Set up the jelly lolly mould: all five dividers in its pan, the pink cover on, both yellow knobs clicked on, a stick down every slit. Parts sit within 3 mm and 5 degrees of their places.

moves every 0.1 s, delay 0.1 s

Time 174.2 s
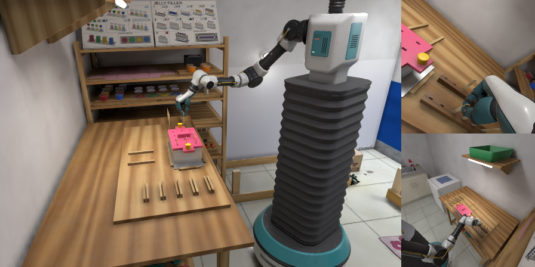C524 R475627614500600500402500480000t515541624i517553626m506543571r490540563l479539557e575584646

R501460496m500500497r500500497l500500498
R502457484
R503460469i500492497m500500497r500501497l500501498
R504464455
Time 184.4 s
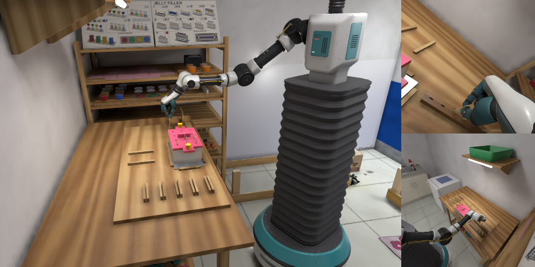C524 R455628610500600500402500480000t515538625i517553626m506543574r490540566l478539559e559576625

R502497499t501507497i501490496m500500497r500500497l501500497
R502490499t501508497i501492497m500500497
R502481499m500500497r500500497
R502469500m500500497r500500497l501500498
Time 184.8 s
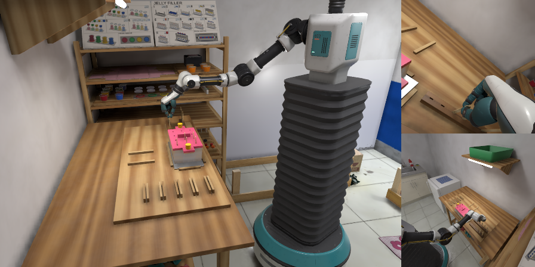C524 R456627610500600500402500480000t515538624i517551625m506544571r490540563l479539557e559576625

R503461497m500500497l501501498
R505458484m500500497r500500497l500501498
R507460470m500500497r500500497l500500498
R509465457
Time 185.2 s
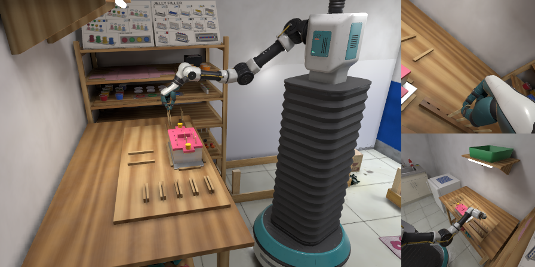C524 R456614608500600500402500480000t515539624i517551625m506544568r490540560l479540554e559575627

R511468450m500500497r500501498l500501498
R512472446
R512475445500501500500
R513482444500502501500m500501498r499501499l500501499
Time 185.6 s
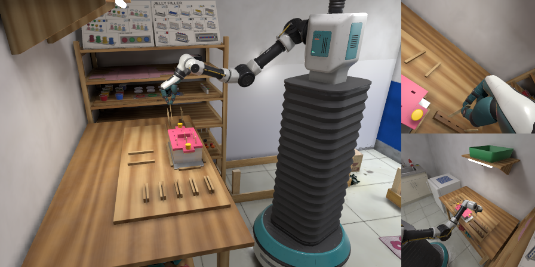C524 R460602590500600500402500480000t515539624i517551625m506544564r490541558l479541552e558576616

R514490443499504502500
R514496441499505502500
R513497440498505502500r500501499
R513498441498504502500
